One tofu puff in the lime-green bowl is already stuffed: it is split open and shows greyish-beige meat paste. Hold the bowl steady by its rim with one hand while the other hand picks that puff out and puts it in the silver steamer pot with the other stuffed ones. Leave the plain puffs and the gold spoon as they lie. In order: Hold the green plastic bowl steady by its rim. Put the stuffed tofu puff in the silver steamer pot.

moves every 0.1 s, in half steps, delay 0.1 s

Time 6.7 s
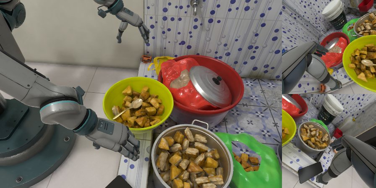C546 R479636326500600500600500495093t515490622i521603619m504605623r487605619l472601598e392529328 L487622441499600500400499505093t515510622i521397619m504395623r487394619l472398598e397525419

hold
Rm500499500
Ri498500500m500485501r500493502l500498501
Ri496500500m500461494r500464501l501481507
Ri495500500m501442477r501442485l504457503
Rm502447465r503438464l509439482
Rm502469470r504459461l509450468
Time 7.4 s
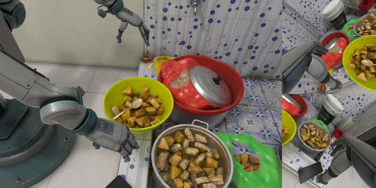C546 R479636326500600500600500495075t515490622i517603619m505557612r487560616l473572605e392529328 L487622441499600500400499505093t515510622i521397619m504395623r487394619l472398598e397525419

Ri499500500m501488483r503482471l507473470
Rm501497493l503492483
Rt500501500i500499500 Lt500499500i500501500m500501500r500501500l500501500
R499502510500496500500t500512500i499489503r500500497l501499497 L498504501500504500500t500488500i500511503m500512500r500512500l500508504
R497506524498488501500 L498512501499510498500
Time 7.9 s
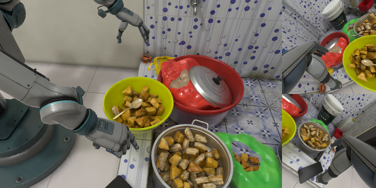C546 R479636326500600500600500495064t515491622i516602619m506537587r491531580l481533572e392529328 L487622441499600500400499506093t515509622i521397619m504396623r487395619l472399599e397525419

R494512542498480504500t500511500l501500499 L497520502498518497500t500489500m500512500r500511500
R491518556498472504500t500511500i500490502 L494526502497524495500t500488500i500508502m500511500r500510500l500505502
R491520566496466505500t500507500i500494501r500500499l501500499 L492532503497528495500t500489500i500518501m500512500r500511500l500506502
R491518570496466505500t501521498i501480501m500498496r500499496l501499497 L492534503497530495500t500490500m500512500r500511500e520502588
R491520573498464504500t500501500i500498501m499500500r500500499l501500500 L492536503494532494500t500493500i500511500m500512500r500511500l500504502e522510584
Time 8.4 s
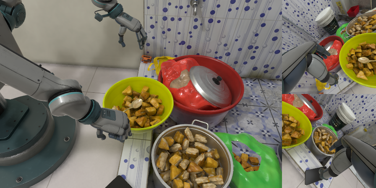C546 R477640340497600496598503519039t515508622i515587623m506537587r491532578l482532570e393531326 L486628441503600498403503526059t515490622i521418623m504416623r488414620l472410604e399523436

R489520574498464504500t500499500i500501500m500500501 L492538506494532494500t500495500i500504500m500510500r500511500l500503501e522518577
R489522574496462505500l500501502 L492538506496532493500t500495500i500504500m500506500r500505500l500504502e524522568
R490520576496462505500r500500501 L492538506496534493500t500495500m500504500r500505500l501508502
R489522574497464507500 L493536504496534493500t500493500
R490520572498464504500 L493536504497532495500t501493498i500507499m500504499l500510502
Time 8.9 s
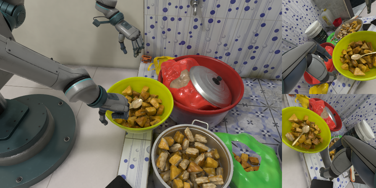C546 R474646360495599491585509551036t515510622i515585623m506536587r491532578l481532570e399536325 L484639442507599492417510554039t515482622i521427623m504427623r488426620l472417606e406528456

R490520572498464504500 L493536504497532495500t500499500i500501500m500500499l500502501
R489520574497464507500 L493538504494532494500t500493498i500504499m500502499l500505501
R489522574496464505500 L495538503494532494500t501482495i499508499m500504499
R490520572498464504500 L495536503497532495500t500495499i500502500m500501500e532536520
R489520574498464504500 L495538503497532495500t499505502i500495501m500498501e533538517
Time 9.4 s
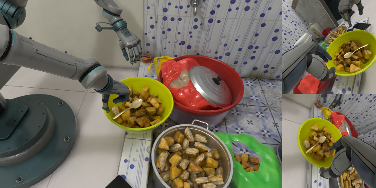C546 R471651380494599485562515577036t515510622i515585623m507536587r491532578l481532571e408544327 L482649443508599485438517577019t516467619i521435622m504431622r488427620l473425608e413537467

R491522573496464505500 L495538503496532493500t499511503m500496501e529540519
R490526572496464505500 L495538503496532493500
R489530567499466506500 L497536502495530496500
R490536562498466504500 L497534502495530496500
R493542550498468504500 L497532502497528495500
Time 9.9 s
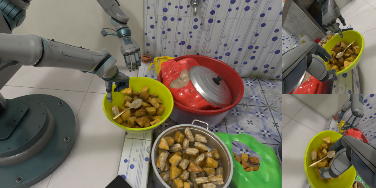C546 R469659400495598480532520593036t515510622i515585623m507536587r491532578l481532571e417557333 L480659443508597478465523591034t515476622i521428623m504428623r488427620l473426608e422548471

R496540534498474504500 L499526503497520495500
R497536517499480503500 L500520500498516497500
R499522506500488500500 L498510501499510498500
hold
L500500500
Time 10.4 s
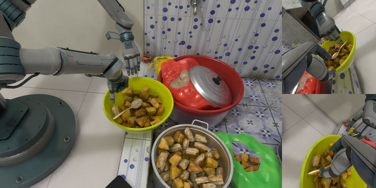C546 R468668406497597478513523597036t515510622i515585623m507536587r491532578l481532571e422569338 L480664444507597475481526595034t515477622i521428623m504428623r488427620l473426608e426556473

R500500500
hold
R500504500 L502508499
R500508500 L502520496
R499514503 L503534493
R501518504 L504542492e520530494
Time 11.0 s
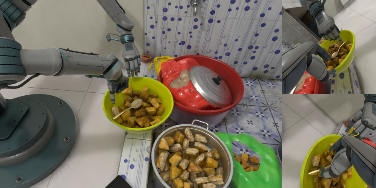C546 R468669406497597478513523597036t515510622i515585623m507536587r491532578l481532571e422570338 L480667443507597475481526595034t515477622i521428623m504428623r488427620l473426608e427557473

R499522503 L504544492
R499526503 L503538491t500499500i500502500m500501500r500503500
R501528504 L504530495t500495500i500507500m500505500r500506500l500504500
R501528504 L502524496i500507500r500506500
R501526504 L501516497t500495500i500508499m500505500r500506500l500504500
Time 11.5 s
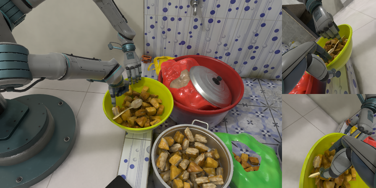C546 R468675407497597477513523597036t515510622i515585623m507536587r491532578l481532571e423574340 L481678441507597475481526595028t515474622i521432623m504431623r488431620l473428608e432566472

R499528503 Lt500496500i500508499m500505500r500506500l500505500
R499524503 Lt500496500m500505500r500506500l500505500
R498522504 L500500500t500496500m500505500r500506500l500505500
R499516503 Lt500496500i500503499m500505500r500506500l500505500
R499514503 Lt500496500i500504499m500505500r500506500l500505500
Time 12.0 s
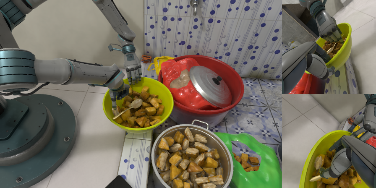C546 R468682408497597477513523597036t515510622i515585623m507536587r491532578l481532571e424579342 L481679441507597475481526595014t515468622i521441622m504438623r488440620l473435608e432567472

R501508502 Lt500496500m500505500r500506499l500505500
Lt500496500i500498501m500505500l500505500
Lt500496500i500498501m500505500r500501499l500506499
Lt500496500i500502500m500505500l500506499
Lt500495500m500504500
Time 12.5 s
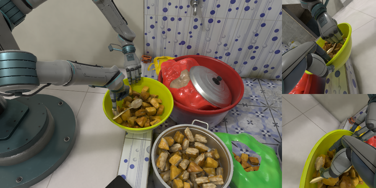C546 R468684408497597478513523597036t515510622i515585623m507536587r491532578l481532571e424580343 L481679441507597475481526595004t515462622i521441622m504446623r487444620l473443607e432567472

R501508497 Lt500495500i500504499m500501500l500497500
R500520493 Lt500499500i500501500m500501500
R499526491 Lt500495498i500502500m500503499l500498500
R499528491 Lt501491496i500505499m500505498r500502499l500497500
R500526493 Lt501488494i499506498m500506497
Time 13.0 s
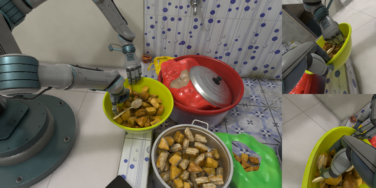C546 R468688407497597477513523597036t515510622i515585623m507536587r491532578l481532571e424583343 L481679441507597475481526595000t515461622i521444621m504446624r487444620l473441607e432567472

R501522494
R501512497 Lt501488495i499507498m501506497l500498500
Ll500497500
Rt499500500
Rt500501500i500498500
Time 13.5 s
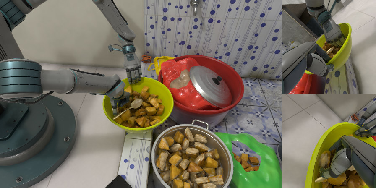C546 R468692406497597478513523597036t516510622i515585623m507536587r491532578l481532571e425586342 L481679441507597475481526595000t515460622i520445621m504447623r487444619l473437607e432567472

Rt500512500i500488500
Ri500488500 Li500506498l500498500
Ri500488500
Ri500496500
Rt500503500i500497500
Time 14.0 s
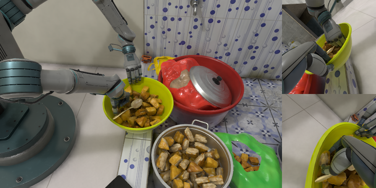C546 R468692406497597477513523597019t515520622i515573623m507536587r491532578l481532571e425586342 L481679441507597475481526595000t515460622i521445621m504447623r487444619l473434607e432567472

Rt500504500
Rt500499499i500492499m500500499r500500499l501500500
Rt500505498i501486498m500499496r500499496l501499497
Rt501510497i502483497m500498496l502499496
Rm500498496r500499496
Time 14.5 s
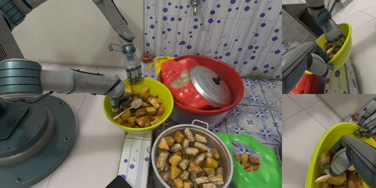C546 R468691406497597478513523597015t515521622i515566622m507536585r491531577l482532569e425586342 L481679441507597475481526595000t515460622i521445621m504447623r487444619l473434607e432567472

Rt501509498m500498496r500499496l502500496
Rm500498496r500499496l502499496
Ri501493499m500499496r500499496
Rt501507499m500499496r500499496l501499496
Rt501506499m500499496r500499496l500499496
